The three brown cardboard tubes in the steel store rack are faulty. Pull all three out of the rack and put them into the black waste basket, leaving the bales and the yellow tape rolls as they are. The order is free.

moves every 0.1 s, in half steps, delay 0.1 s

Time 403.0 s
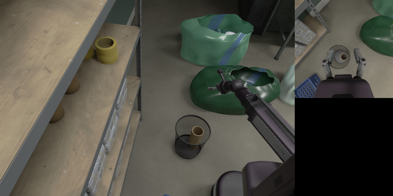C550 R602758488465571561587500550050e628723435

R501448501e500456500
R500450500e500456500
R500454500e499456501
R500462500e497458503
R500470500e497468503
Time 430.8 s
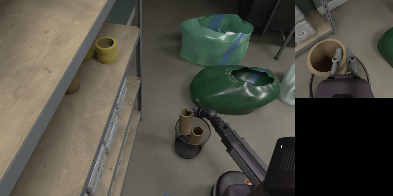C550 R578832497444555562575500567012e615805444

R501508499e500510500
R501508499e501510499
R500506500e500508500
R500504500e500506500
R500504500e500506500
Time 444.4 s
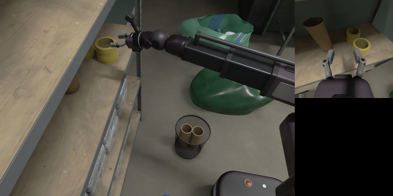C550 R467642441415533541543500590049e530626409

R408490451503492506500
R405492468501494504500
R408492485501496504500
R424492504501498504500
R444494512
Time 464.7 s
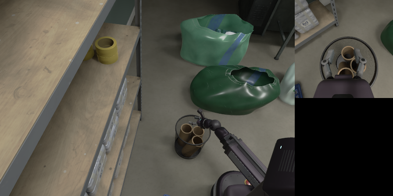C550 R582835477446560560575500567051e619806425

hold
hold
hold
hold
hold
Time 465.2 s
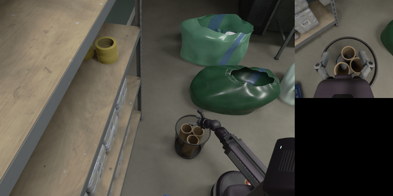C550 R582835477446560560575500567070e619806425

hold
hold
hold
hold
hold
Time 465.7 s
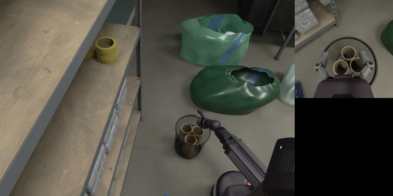C550 R582835477446560560575500567070e619806425

R501494499
R501482499e501484499
R500468500e500468500
R499456501e500460500
R500444500e503456497
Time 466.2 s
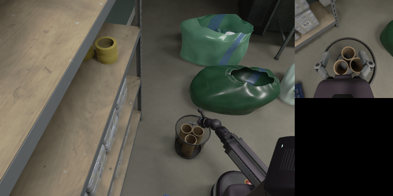C550 R582832477446559560575500567070e620803425

R500442500e504456496
R500446500e503456497
R500448500e501456499
R500448500e501456499
R500448500e500456500
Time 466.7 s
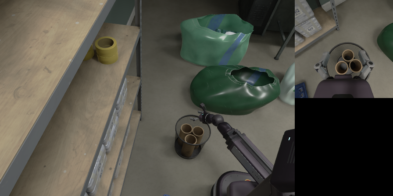C550 R582817477446558561575500567070e620788425

R500448500e500456500
R500450500e500456500
R500460500e497456503
R500474500e497468503
hold
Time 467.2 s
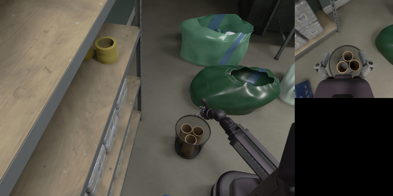C550 R582806477446559560575500567070e620778425

hold
hold
hold
hold
hold
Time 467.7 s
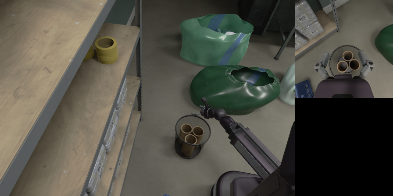C550 R582805477446560560575500567070e619776425

hold
hold
hold
hold
hold
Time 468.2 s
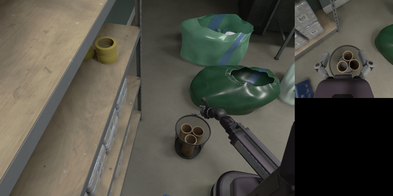C550 R582805477446560560575500567070e619776425

done
